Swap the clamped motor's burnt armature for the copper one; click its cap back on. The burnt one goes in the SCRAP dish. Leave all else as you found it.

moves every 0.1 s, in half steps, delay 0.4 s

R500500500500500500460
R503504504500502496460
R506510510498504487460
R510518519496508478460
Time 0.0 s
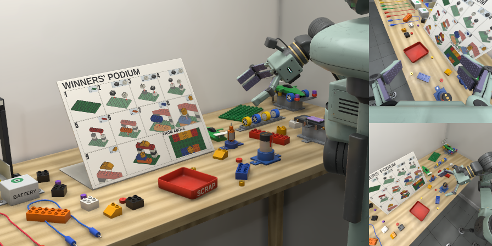C518 R539601611421561497488489599120e636640623

R516524526495512470460
R519526528495514466460e524436497
R518528530495516466460e540418485
R516528529495516466465
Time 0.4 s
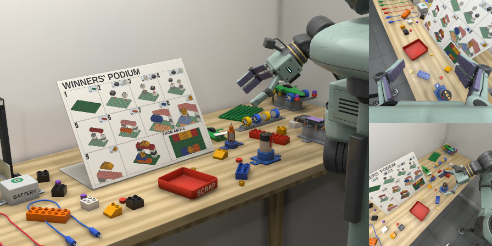C518 R541603613426568498490491599103e637636623

R519526528495514466500e525412482
R519526528495514466500e534398470
R519526528495514466500e515404476
R518528530495514466500e501412480
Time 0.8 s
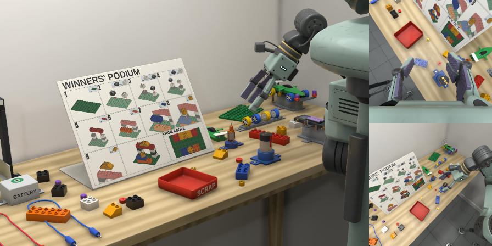C518 R545609620446584502500497600066e643621622

R518526530495514466500e488424489
R519524528495514466500e475442500
R517526527494514468500e468458508
R515524524495512470500
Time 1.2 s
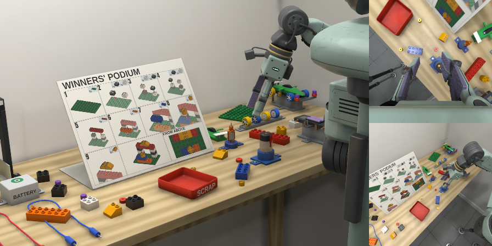C518 R549615626470595503510500600050e646600616

R511514517498508478500
R506508510499504488500
hold
hold
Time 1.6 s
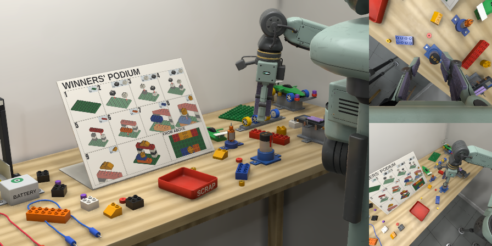C518 R553621632495600500520501598050e640589617

R501502498
R504520500
R508540502
R508546502
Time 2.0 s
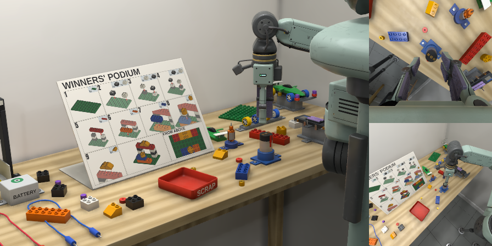C518 R553622633500600500522500598050e638588618

R504542500e514502491
R503536499e513482484
R503530499e508488489
R500518500
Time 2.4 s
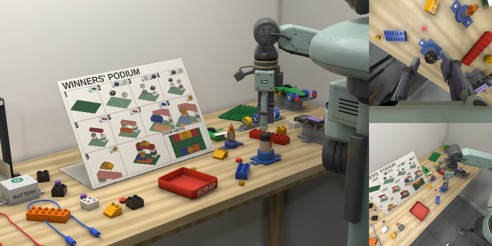C518 R555629633500600500522500598049e641592618

hold
hold
hold
R500500500500500500465
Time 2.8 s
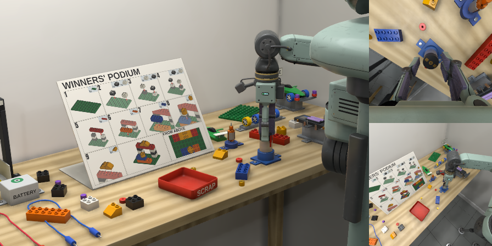C518 R555635633500600500522500598050e643590616

hold
hold
hold
hold
hold
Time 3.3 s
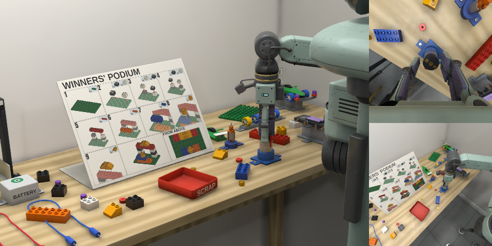C518 R555635633500600500522500598045e643590616

hold
hold
R500498500501500498500
R501494498503500499500
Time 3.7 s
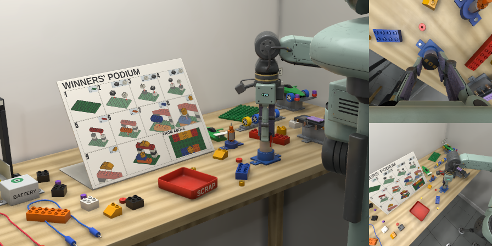C518 R555635633500600500522500598034e643590616

R499490497507500499500
R499486497508500498500
R501488498508500498500
R500494500505500498500
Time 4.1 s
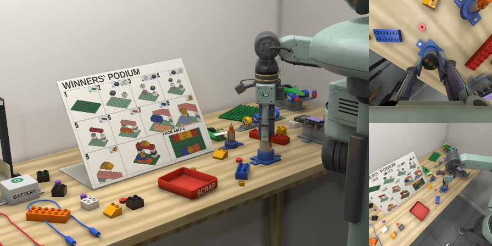C518 R555635633500600500522500598034e643590616

R500490500500500500500
R500484500492500502500
R501478503490500502500
R501470503493500501500
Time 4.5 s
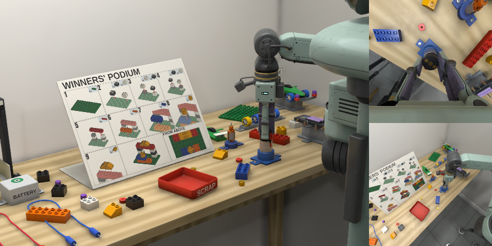C518 R555633633501600506522494597034e642587615

R500472500
hold
hold
hold
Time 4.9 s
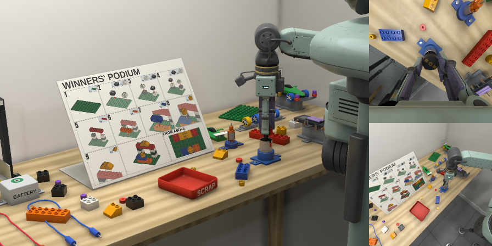C518 R555628633500600500522500598034e642586615

R518498509
R540498519
R561498530
R575502538
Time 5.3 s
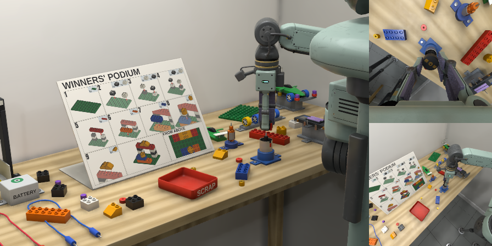C518 R555626633500600500522500598034e641586615

R573524534e550514461
R562552528e545506458
R535572516e530518477
R512582507
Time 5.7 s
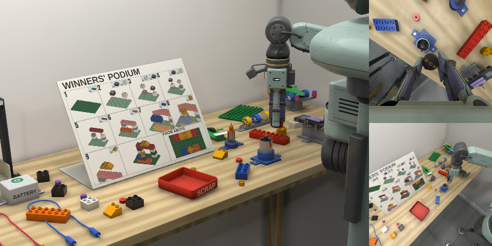C518 R567626639500600500522500598034e650590610

R502568501
R498548499
R499532497
R500524500500500500516
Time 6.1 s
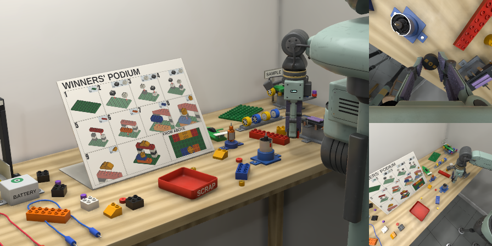C518 R576641643500600500522500598034e657594605

R500512500
hold
hold
hold
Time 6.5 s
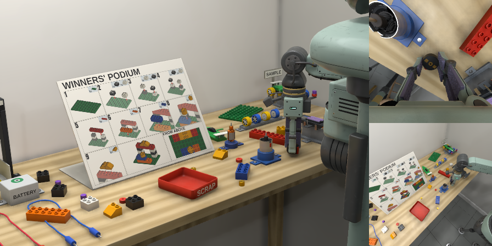C518 R576649643500600500522500598034e658598605

hold
hold
hold
R500476500
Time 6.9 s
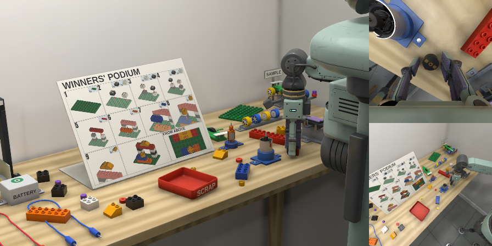C518 R576650643500600500522500598050e657598606

R500448500
R498422499
R493408496500500500478
R465416484
R436440471
R414472461
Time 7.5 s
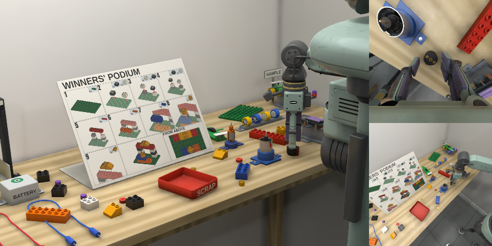C518 R576639643500600500522500598050e656593605

R412498458
R439528470
R471546487
R493544496
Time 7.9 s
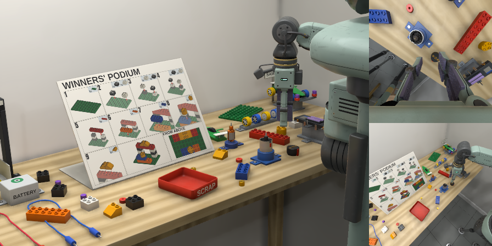C518 R564626638500600500522500598029e647583609

R499534497
R500516500
hold
hold
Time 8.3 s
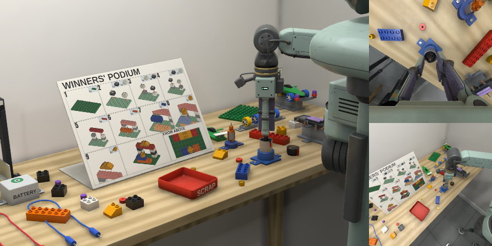C518 R555633633501600500522500598028e642584614

R500500500500500500472
hold
hold
hold
hold
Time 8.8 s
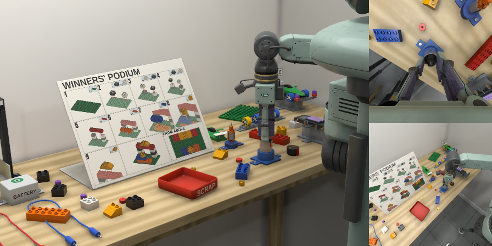C518 R555635633500600500522500598028e642585614

hold
hold
hold
hold
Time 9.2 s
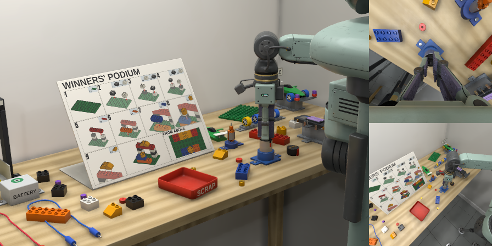C518 R555635633500600500522500598010e642585614

hold
R502482501
R502460501
R502436501
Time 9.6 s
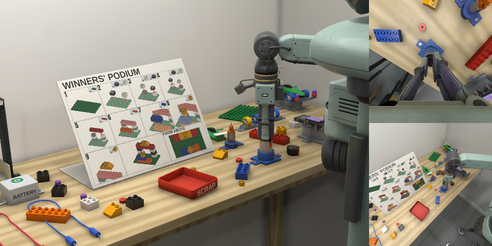C518 R555636633500600500522500598010e642585614

R496418498501500503500
R481414485501496507500
R462426469501492512500e479492509
R439466449500488521500e480528530
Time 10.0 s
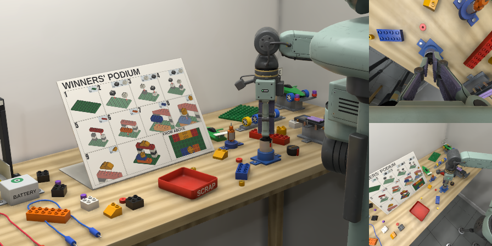C518 R555630633500600500522500598010e642582613

R421504436498484529500e482540534
R413522429499482531500e484538530
R414524427499482531500
R415522430499482531500
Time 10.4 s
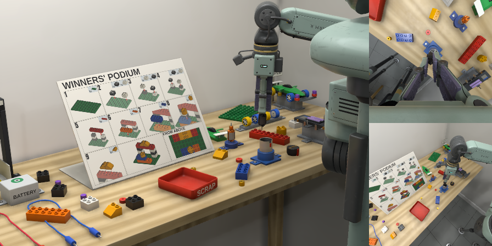C518 R549613629493600501518500598010e638581615

R413522429500482534500
R412524426500482534500
R414524427499482531500
R416530428499482531500
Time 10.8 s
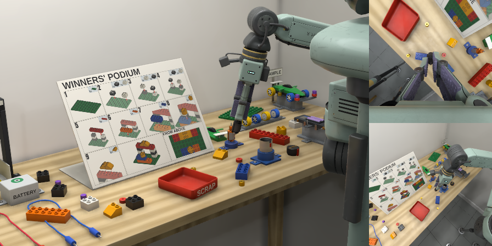C518 R531617614471596499504503600010e633587621

R427538437500484530500
R451544456500490521500
R479544480499496511500
R492528494
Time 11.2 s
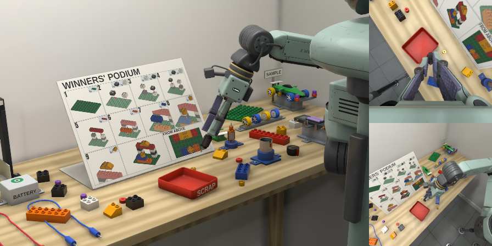C518 R512622598450587494491501600010e625593627

R498510499
hold
hold
R500516500
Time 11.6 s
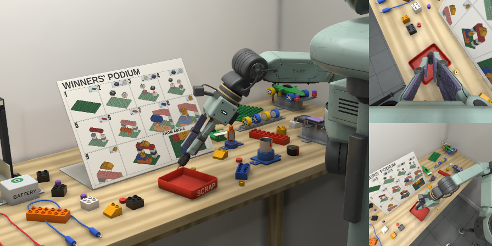C518 R503631591440580491484500599010e622598630

R500530500
R500532500
R500528500
R500522500
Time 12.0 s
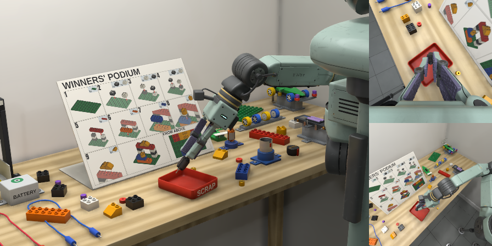C518 R503631591440580491484500599010e622599630

R500518500500500500518
R500510500
hold
hold
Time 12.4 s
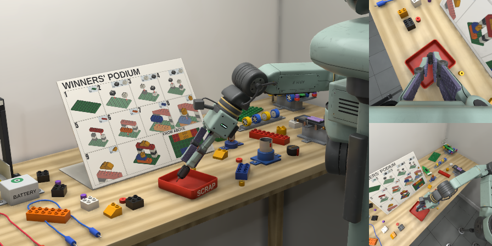C518 R503638591440580491484500599010e622601630

hold
hold
hold
hold
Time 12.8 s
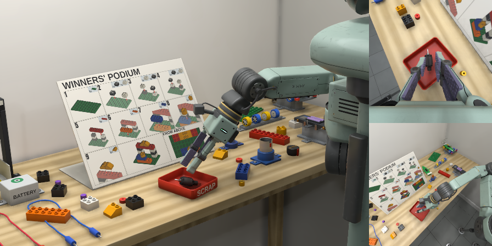C518 R503640591440580490484500599028e623602630

hold
hold
hold
hold
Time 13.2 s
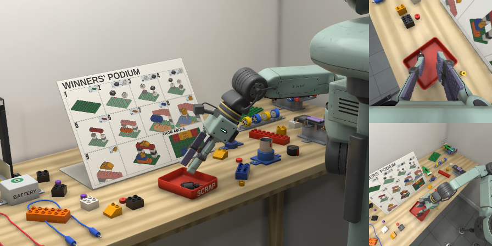C518 R503640591440580490484500599028e623602630

hold
hold
hold
hold
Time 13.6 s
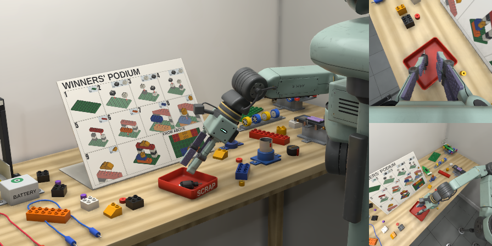C518 R503640591440580490484500599028e623602630

R504478500
R510452503
R515428510499500497500
R521418525499502493500
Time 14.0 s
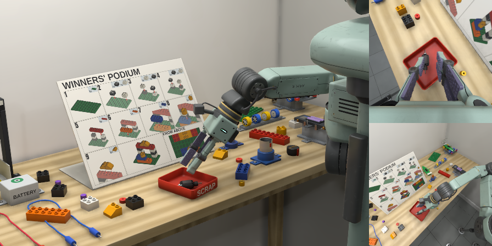C518 R503640591440580490484500599028e623602630

R528440553500508487500
R535466580500512479500
R537486597500514475500
R537498601499514472500
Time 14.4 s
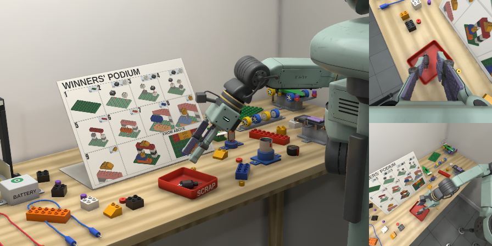C518 R505628592441580490485500599028e625597628

R537502601499516472500
R538504599501516473500
R539504602501516473500
R538502599501514473500
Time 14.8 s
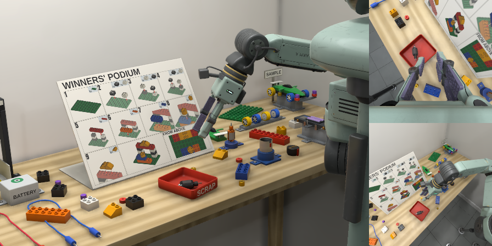C518 R513621610454589495494503600028e627592626

R538502599501514473500
R538502599501516473500
R538502599502516474500
R535502596502514474500
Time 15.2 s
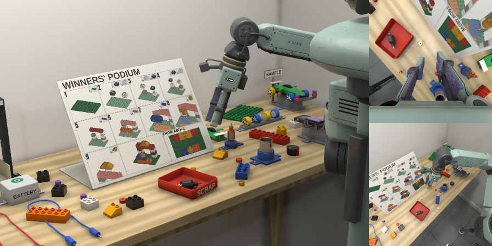C518 R521622632472596498506504600028e625587625

R528502576502512479500
R519502553501508485500
R509502525502504492500
hold
